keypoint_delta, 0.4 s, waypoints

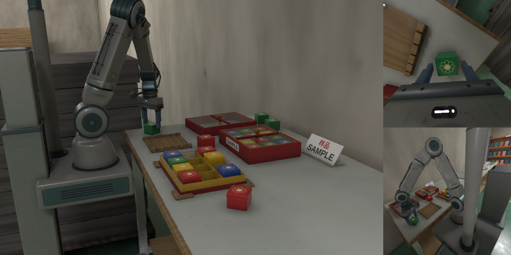R -188 409 1527, 0 100 0, -77 0 64, 70. Base. Camera 453, -1 27 96, 100 3 0

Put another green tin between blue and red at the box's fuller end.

R502496498483500514517500486 B500500500
